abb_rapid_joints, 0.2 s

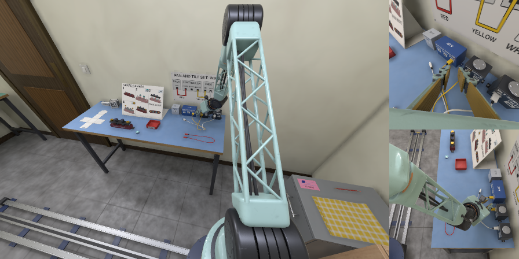R joints 34 52 105 -56 -28 36, 903 -431 93, 71 -1 -71, -11 -99 -10, 27. Torso joints 151. Base. Camera 51 164 789, 64 -41 -65, -54 -84 0
MoveAbsJ [33.9,51.7,104.9,-55.8,-27.8,35.8], vmax, fine, tool0;
g_MoveTo 26.9;
Set_torso [151.1];
Set_base [0.0,0.0,0.0];

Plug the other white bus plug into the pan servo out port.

MoveAbsJ [34.3,53.5,100.1,-75.3,-31.8,48.3], vmax, fine, tool0;
Set_base [0.1,0.0,0.0];
